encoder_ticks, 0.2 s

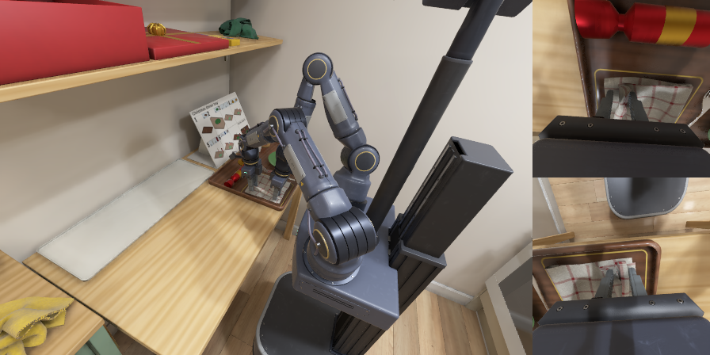R joints -19 43 -17 132 -62 10 68, 332 -171 788, 5 -1 -100, 2 100 -1, 28. L joints -46 80 -15 60 8 60 -144, 448 -174 790, -16 -1 -99, -2 -100 2, 28. Torso joints 509. Base. Camera 124 631 1472, 26 -77 -58, -91 -39 11
1836,2536,1851,3553,1346,2166,2817,28,1526,2961,1874,2727,2135,2736,410,28,509,0,0,2048

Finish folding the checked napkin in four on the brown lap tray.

1837,2541,1872,3551,1360,2153,2820,28,1526,2953,1863,2747,2121,2740,413,28,509,0,0,2048
